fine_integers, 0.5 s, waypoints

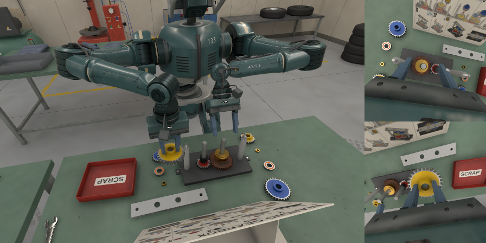R 468 -182 1016, 0 0 -100, 1 -100 0, 34. L 406 28 988, 51 -1 -86, 0 -100 1, 69. Base. Camera 873 -216 1443, -77 14 -62, 21 98 -3
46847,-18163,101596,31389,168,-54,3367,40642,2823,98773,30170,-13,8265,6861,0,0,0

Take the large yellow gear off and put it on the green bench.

51533,-33890,99851,31355,136,-16,25,40641,2818,98764,30153,-39,8256,6862,-7,-19,0
